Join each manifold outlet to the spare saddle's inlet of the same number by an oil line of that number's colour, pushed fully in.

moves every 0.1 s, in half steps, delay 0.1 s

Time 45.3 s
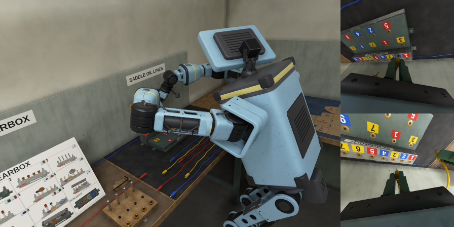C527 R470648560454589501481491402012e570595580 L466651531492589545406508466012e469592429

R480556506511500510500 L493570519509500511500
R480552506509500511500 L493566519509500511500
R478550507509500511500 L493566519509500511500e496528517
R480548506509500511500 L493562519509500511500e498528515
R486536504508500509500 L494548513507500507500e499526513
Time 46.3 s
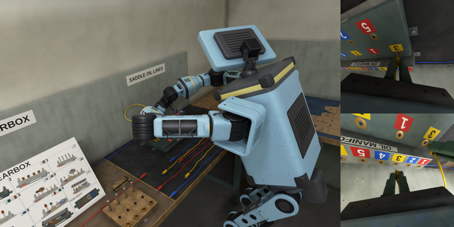C527 R463665562444582510482500402012e567605578 L464673537481582554406500467012e468603434

hold
R502512499501500502500 L497504502503500501500
R501522497500500504500 L495506503507500503500
R502522499500500504500 L497510502
R500514500 L498510501
R501514502 L500512500
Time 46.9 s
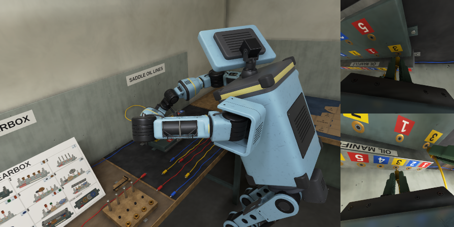C527 R463668562442580511482500402012e567607578 L463675538480580557406500467012e468605434

R500516500 L500516500
R503524501501500497500 L501522497497500499500
R504534500498500494500e495510492 L501530494494500499500
R506542498497500492500 L502538492492500495500
R509542499498500489500 L502544489490498495500
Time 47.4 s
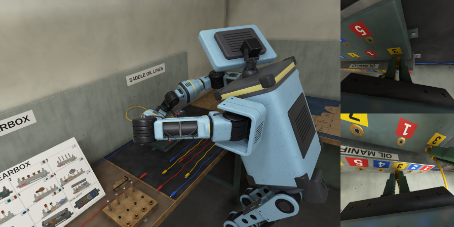C527 R463672562441580511482500402012e567608577 L463676538480579557405499467012e468606434

R509544499 L502544489
hold
L502542492490500495500
hold
hold
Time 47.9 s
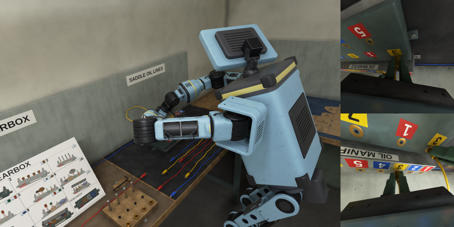C527 R463672562441580511482500402012e567609577 L463677538479579557406499467012e468607434

L502540492
L502542489
L503542486
L505542482
L505542482487500494500
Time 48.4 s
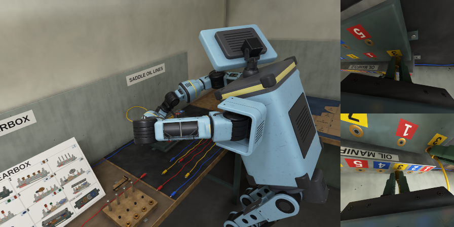C527 R463672562441580511482500402012e567609577 L463678538479579558406499467012e468607434

L505542485
L502542492
L499542498
L498542501
L499542498
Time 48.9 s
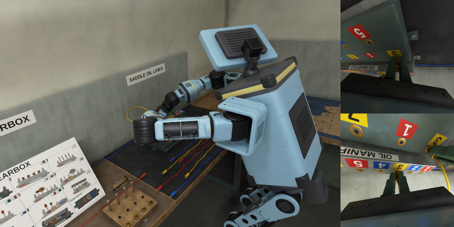C527 R463672562441580511482500402012e567609577 L463678538480580556406500467012e468607435

L501540494
L501540490
L502540489
hold
hold
R504524500498502494500 L501520497496500498500
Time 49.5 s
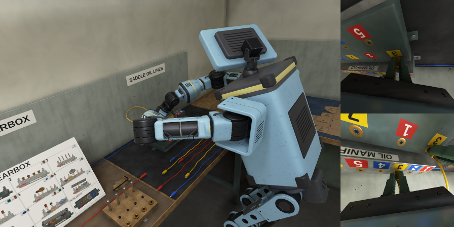C527 R463672562441580511482500402012e567609578 L463678538480580556406499467012e468607435

R501506502500502496500 L500504500499500498500e500494500
R500502500500500496500 L501500502
R500500500499500498517 L501500502500500500517
R500500500500500500500
hold
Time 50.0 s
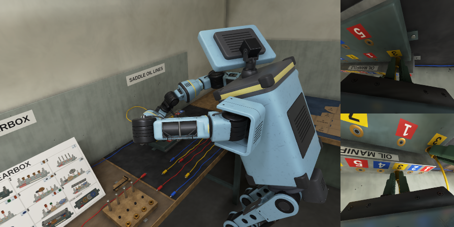C527 R463671562442580511481500402021e567608578 L463678538480580556406500467020e468606434

R500504500
R502504499 L499504498
R511500498 L502500489
R521492496 L508492479
R538476493501498494500 L514478465493504500500
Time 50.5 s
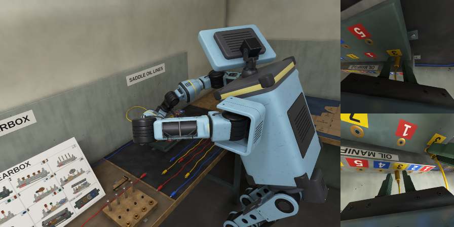C527 R465671562442580511482500402029e568607580 L463677536480580556406500467029e468606432

R553462490504494488500 L516468454485508502500
R556448491508488479500e517444515 L516460454476512503500
R556444491510484470500e509440504 L514460458470514505500
R559446489510484467500 L511458462465516505500e506446510
R564456485512484466503 L511458462465516505500e507448515
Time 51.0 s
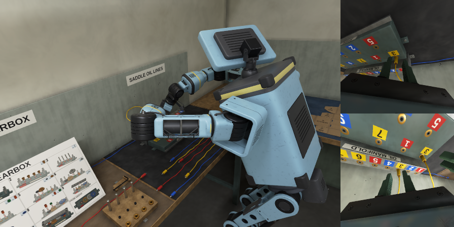C527 R478658559455589512491509401029e573593583 L467667525482589542403491477029e469595428

R571470481512482466500 L513462461467518507500e509454514
R581492479511482465500e508476502 L518478453464518506503
R581482479511484469500e511474502 L518472453467516507500e508464509
R590510478511484465505e508490505 L526500441464516504503e506474510
R583486478511484469500e508468497 L523482447468516506500
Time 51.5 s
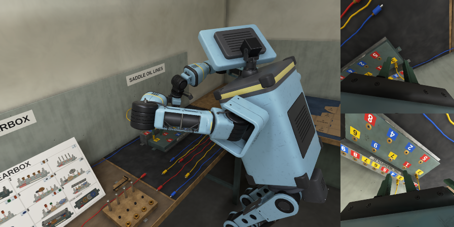C527 R497653555479596516509518402032e575587583 L471660514481597517402482495032e470588430

R592510477511484465500e503486498 L527504438464516504503
R585494481510484467500e504478495 L523490443467516507500
R585502484510484467503 L525498442467516507500e506486513
R584514494512484466500e501494497 L520508442465516505500
R580518503512484466500 L516510443465516505500
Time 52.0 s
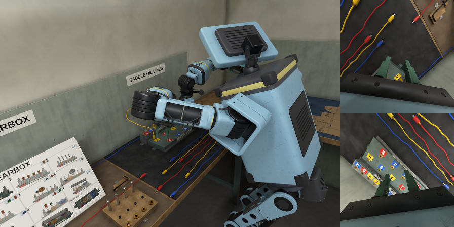C527 R520651550503597524529522407040e577581583 L478657499476597492404477516038e472579433

R572512513511484469500 L510504449468518509500
R573532522510484467500 L510524444465518505503
R569536534510484467500 L503530448465516505500
R565540539512484466500e502514506 L501532450465516505500
R566542541513484468500 L499532451467516507500e500510533
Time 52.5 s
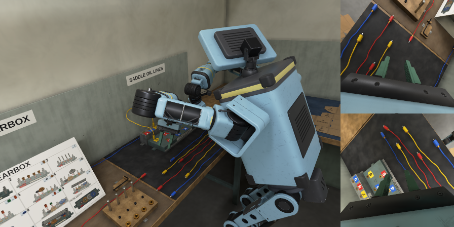C527 R542659555529588538551519416040e578583585 L480663483466587464410481539041e472582439

R567540538513484468500e500520507 L498532449468516506500e502508537
R563534540511484469500e501524509 L497528457469516508500
R565550539510484467500e495538508 L500544460467516504500
R552546533510484470500e489534502 L498538471470514505500
R540542526511484472500 L497534481474512504500
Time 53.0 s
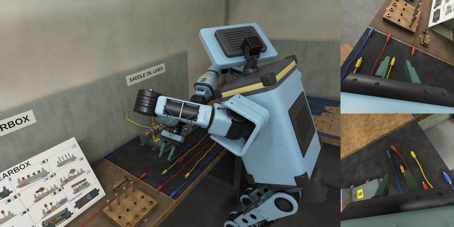C527 R559670566546572552568510427040e577590586 L480672471455571446418491556041e472587450

R527544516510486475500 L498534489476512503500
R512542511508490479500 L496528498479510504500e513522554
R506540506505492485500 L499526498485508502500
R501524502504494491500 L500516500492506503500
R502512499 L502510499496502500500
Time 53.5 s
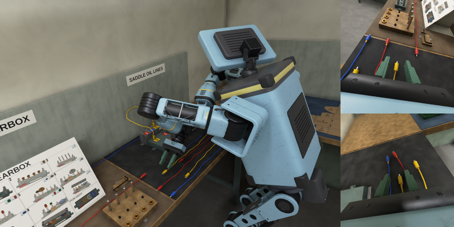C527 R564681570552559562576501435040e571599582 L479680469447559438424499564041e474594460

hold
L500500500500500500500
hold
R499500498500500500488 L500500500500500500489
R499506498 L497506502
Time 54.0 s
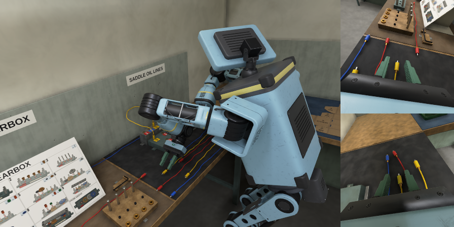C527 R564682569553558563577500436035e571599582 L479681469447557438424500565032e474594461

R502512499500500500482 L496510505500500500488
R502516499 L496516505
R500518500 L496518505
R499522498 L498522501
R499522498 L500522500
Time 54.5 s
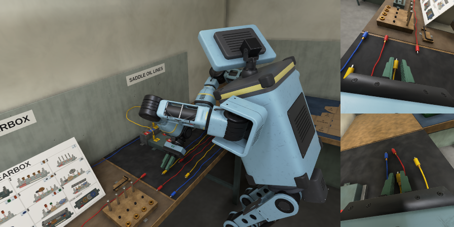C527 R564686569553558563577500436017e570603581 L479685470447557438424500565020e474598462

R500520500 L500520500
R500516500 L500516500
hold
L500502500
R500500500500500500483 L500500500500500500480
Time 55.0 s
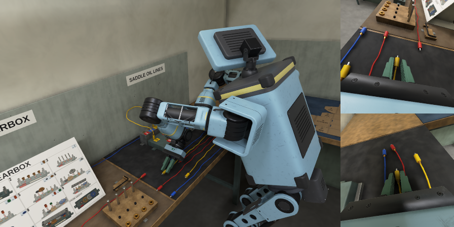C527 R564689569553558563577500436017e570605581 L479688470447557438424500565020e475600463

hold
hold
hold
hold
R499492498 L501492502
R497480495 L503480505
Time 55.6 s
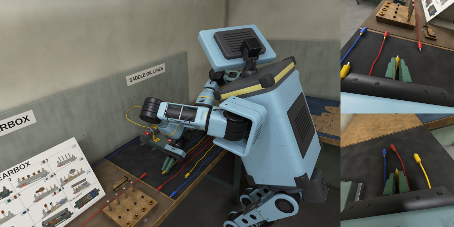C527 R564689569553557563577500436012e570605581 L479688470447557438424500565012e475600463

R491466489495500503500 L509466511505500497500
R488460484489500509500 L515460516511500491500
R484462482486500511500 L517462520516500488500
R484470482484500512500e515466512 L516470518515500486500
R489478486488500510500 L511480514512500490500e498474482
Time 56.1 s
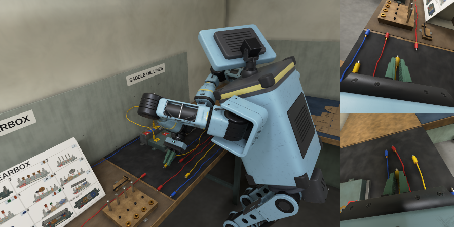C527 R561680565548567557577500436012e573597583 L482678474452567444424500565012e473592457

R494486490493500507500 L506488510507500493500
R497494495e504490500 L503492505
Le501496497
R498502501
hold
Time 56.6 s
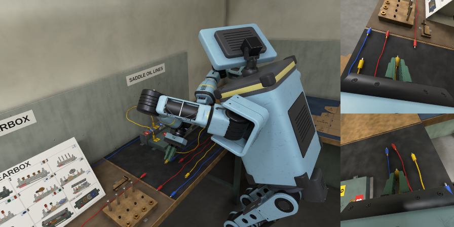C527 R560678564546570554577500436012e574595584 L483677475454571446424500565012e474590456

hold
hold
R502496499498504504500 L504496502503496498500
R501492497496506505500 L507492507506494498500
R501484497494512509500 L515484516512488497500
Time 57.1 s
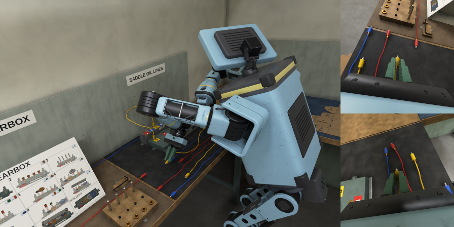C527 R560677564545572553576501434012e574594585 L484676476455572446423500564012e473589456

R501476497492518514500 L523478521516484495500
R501468497488522519500 L529470527519478493500
R501466494488524522500 L534466531522474491500
R501464494488526522500 L536464534524474489500
R501462494488526522500 L534464535523474492500
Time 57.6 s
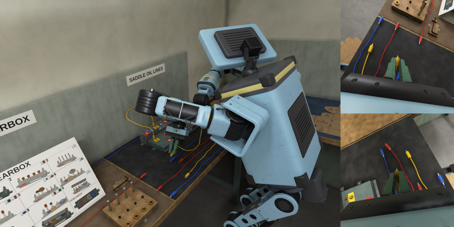C527 R560670562541583538562505422012e583589591 L491669482469583453413495548012e473586451

R500462496486526523500 L533464533523474492500
R501464494486526523500 L534464535524474489500e502480480
R500462496488526522500 L534464535524474489500e503480482
R498462494488526522500 L534464535523474492500e503482482
R498464494488526522500e558486520 L534464535523474492500e503488482
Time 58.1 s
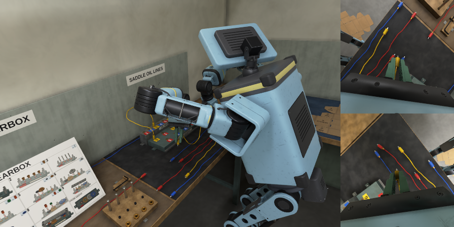C527 R560659561528594517537505407012e600583600 L501658493488594469403495522012e473580445

R500460496486526523500e558482517 L534460535525474491500e502488480
R498456497486526523500 L532458536525474491500e502484480
R498462497486526523500 L532464536524474489500e502486485
R500468496487526520500 L532468536522474491500e502492485
R493456497488526522500e558492508 L530458540525474491500e505486485
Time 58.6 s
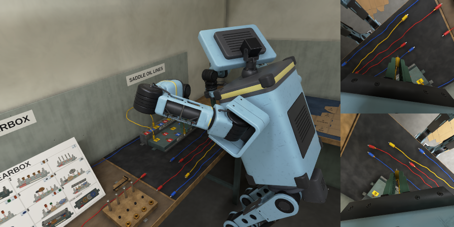C527 R559648560509600500513499401012e616580604 L510648503501600491400501497012e474576441

R494464502488526522500e555496508 L526464545525474491500e503492493
R484460512489526524500 L517460560526474493500e504488502
R474472526489524524500 L501472580525476494500e506494520
R464480540492520524500 L486480597523480495500e505500535
R456486550497514521500 L470484602521486499500e506504543
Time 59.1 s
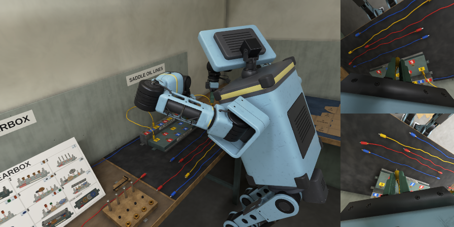C527 R554640565487599491492489401012e629581606 L513639521507599514403510476012e475574444

R452492552501510516500 L461490603517490501500e508506550
R452502554500508512500 L456500602514492503500e509514556
R450500555500508512500e497510502 L453498601513492506500e510514557
R453500556501506513500e495506503 L453500601513494506500e511516559
R453498556502506515500e494506502 L453498601514494503500e517516560
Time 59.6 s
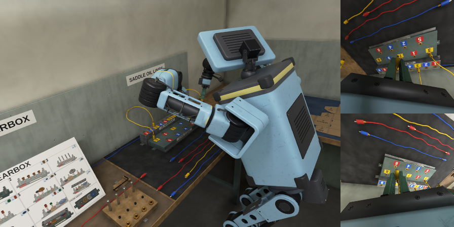C527 R541638579474596492485488402012e629584607 L501637548503596527405512470012e478578459

R452502554501508513500 L453502601514494503500e521520563
R453510553500508512500 L453510598512494504500e522528564
R449506551505506516500 L455500597514494508500
R455532545505504516500 L459520585515494509500
R460554535507504515500 L467542568514496510500
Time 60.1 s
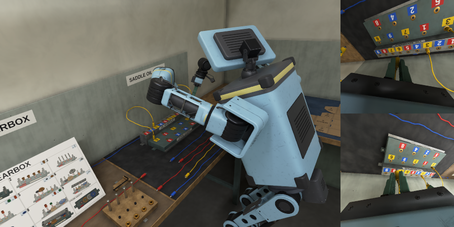C527 R528642593461592496481488402012e626588608 L490639574498592539407512466012e484584475

R465562523510502515500 L476550551513498513500
R471568511510502512500 L485554533513500513500
R477568505510500512500 L490552521510502512500e502518511
R479568504510500512500e488526503 L490552518509500511500e505516511
R480568506509500511500 L491552520509500511500
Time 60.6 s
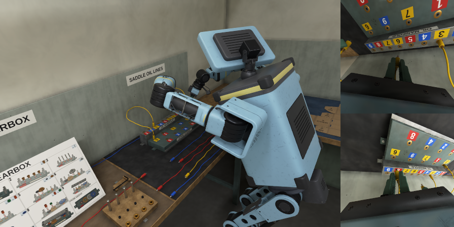C527 R521661597451587505481495402012e622597609 L485653583488587548406506467012e486592481

R478558507509500511500 L491546520510500512500
R483566506508500509500 L492554514508500509500
R486546504506500510500 L494534513507500507500
R491530501504500507500 L496522509503500505500
R496514500 L498512504502500503500
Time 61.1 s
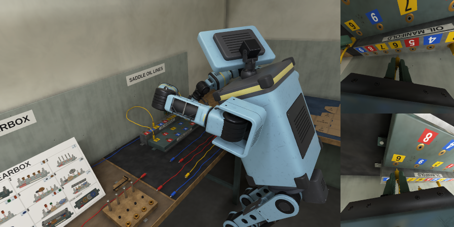C527 R517674598444582510482499402012e619604609 L484663587482582554406500467012e487597484

hold
hold
hold
R502506499 L504506500
R503512501501500502500 L506512498
R501514502 L506514498501500502500
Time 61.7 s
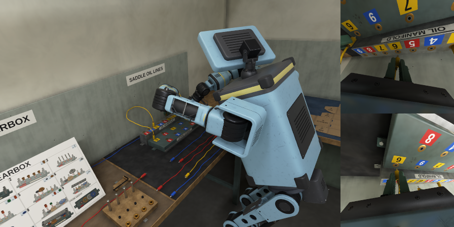C527 R516675598443582510482500402012e619606609 L484665587481582554406500467012e487598484

R500512500 L502512499
R500514500 L500514500
R500516500e496502498 L499516498
R503520501499500498500 L501522497499500498500
R504528500500500496500 L501534494495500496500
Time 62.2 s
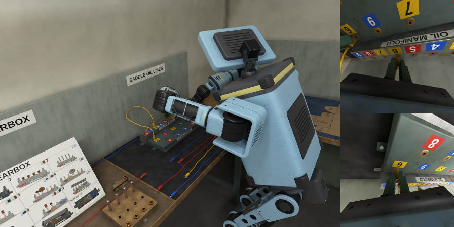C527 R517678598443581511482500402012e618606609 L484667587480581555406500467012e487599484

R507534500500502493500 L503544493491500496500
R509536499499502491500 L504550491
R509534499496500490500 L504550491
L502548492
hold
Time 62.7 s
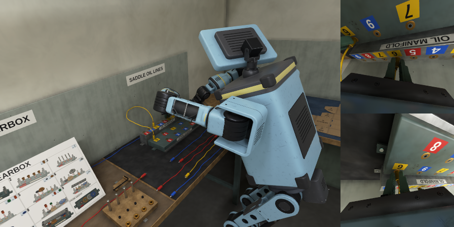C527 R517680598443581511482501402012e618608609 L484669587480581556406500467012e487600484

hold
R504518500497500495500 L501522497493500497500
R500504500499500498500 L499504498496500498500e501492502
R499500498499500498500 L500500500497500499500
R499500498499500498517 L500500500498500501517
hold
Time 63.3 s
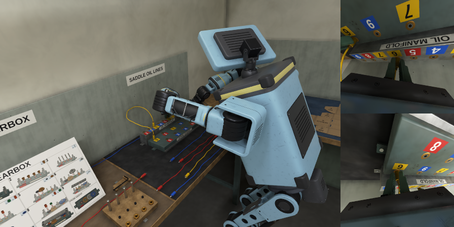C527 R517680598443581511482500402012e618608609 L484669587481581555406500467012e487599484

hold
hold
R503500501 L501500497
R511496498 L504496491
R521490496 L506490480
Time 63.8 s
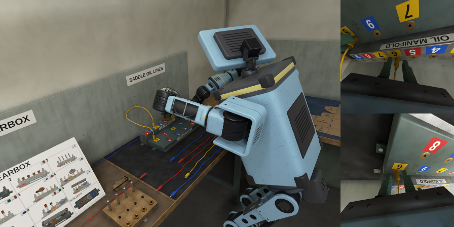C527 R517680597443581511482500402029e619607609 L485669587481581555406500467029e487598483

R536478494503496493500 L512476464493502500500
R547468492505492485500 L517462452487506501500
R547462492507488477500e512452500 L517446449479510504500
R541462493510484470500 L517442449470514505500e502446485
R535462495513482468500 L518446446467518504500e508448490
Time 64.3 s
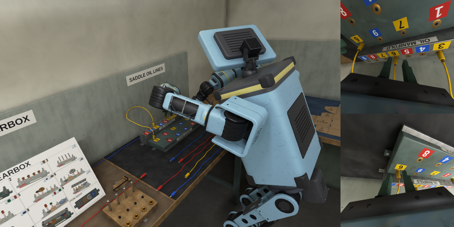C527 R527672596453587511489506401029e624598610 L488659576481587546404494472029e484588477

R535460495512482466500e486454492 L522452441465518505503
R535460495512484466500e486462492 L528466435465516505500e508460490
R546480490511484465503e487476494 L533494425464516504500e506472491
R541464490512482471500e489462490 L532476427468516506500e509460487
R551490484512484466504e486476492 L535502416465516505504e505478492
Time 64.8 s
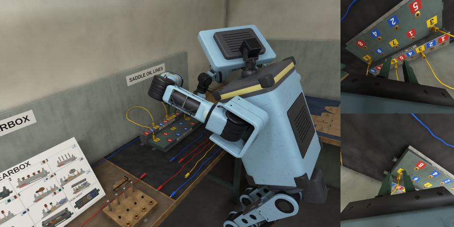C527 R537662594478596516508518402032e621588607 L495650559482596521402484491032e486578474

R551486484513484468500e485474491 L532494420467516507500e506472491
R555494482512484466503e485476491 L533498418465516505500e508478495
R555498482510484467500e483480492 L534500419465516505500e508482497
R555496482510484467500e483482492 L530500420465516505504e508484497
R550494485511482469500 L521500425467516504500e509484499
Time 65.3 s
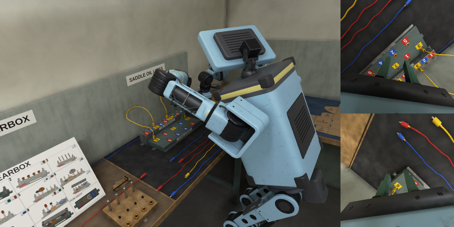C527 R552659590504597525529523407037e617581605 L504649537477597494403478512040e488571472

R552508488512482466503 L511516424467516504500
R546508497513484468500 L498518430468516506500
R542516502510484467500 L488528432465516505500
R536528508510484467500 L478538436465516505500
R533534515513484468500 L471544436467516504500e494518509
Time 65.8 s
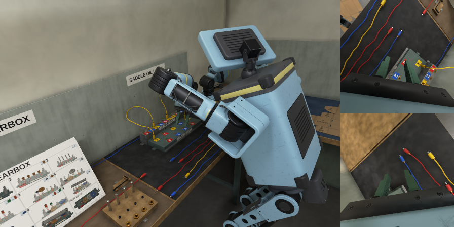C527 R564662588527589537550520416040e610582603 L504654517470590469408480533040e487573472

R531538518513484468500 L465546437468516506500
R528540518511484469500 L464544440468516506500
R527544516508484469500 L466550439465516505500
R520536516511484472500 L466542443468516506500
R514536510510486475500 L472546452470516505500
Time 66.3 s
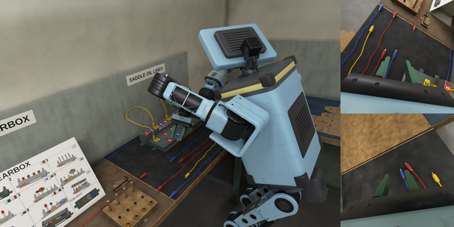C527 R572672593544574551567511427040e599587600 L495666500459575448415489551040e485580475

R508534505508488476500 L476548463473516505500e508538531
R504532502508488479500e455528481 L485548476474514504500e514540536
R504530502509490480500 L491544486477512505500
R499518503508492486500 L495532496484508505500
R501518502502494489500 L499526498489504502500
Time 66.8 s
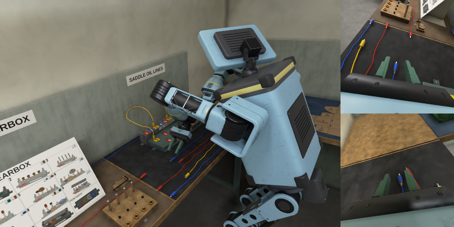C527 R574680594551559562576502435040e588595596 L490678493449560438422498563040e488591483

R498506501 L500510500496502500500
hold
hold
hold
R503506501500500500490 L498504504500500500490
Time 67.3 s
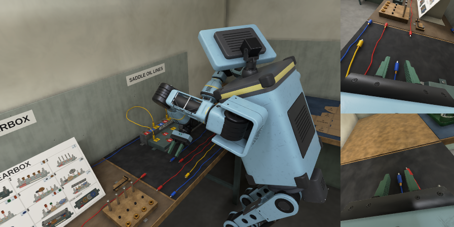C527 R574682594552557563577500436040e587596595 L490681493448557437423500564040e489593484

R503510501500500500481 L496510505500500500481
R503516501 L498516504
R502518499 L498520504
R502522499 L499522503
R500522500 L499522503
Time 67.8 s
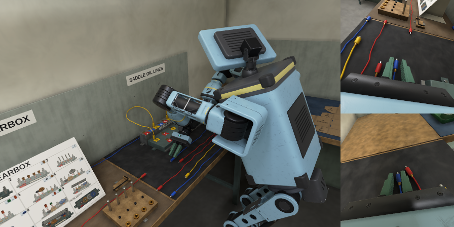C527 R574686594552557563577500436021e586599595 L489685494448557437423500564021e489596486

R500520500 L500518500
R500516500 L500516500
hold
L500504500
hold
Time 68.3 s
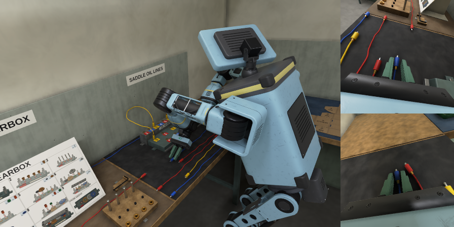C527 R574689594552557563577500437021e586601595 L489688494448557437423500564021e489599486

R499500498500500500480 L500500500500500500480
hold
L500500500
hold
R500496500 L502494499
R497486499 L504486502
